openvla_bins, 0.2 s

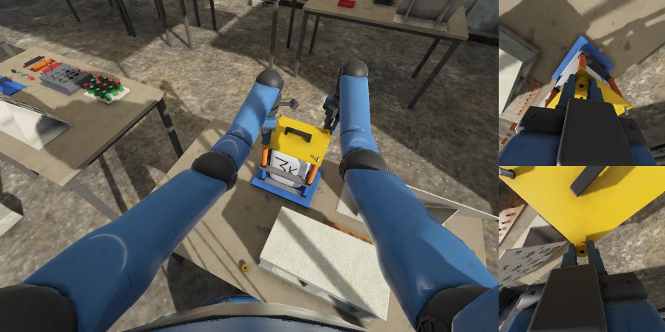R 304 -141 843, -1 59 81, -53 -69 49, 24. L 60 -106 819, 1 58 81, -4 -81 58, 26. Base. Head 0 54. Camera 910, 0 -58 -81

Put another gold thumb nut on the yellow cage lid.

127 128 129 128 128 128 0 128 128 128 128 128 128 0 128 128 128 128 128
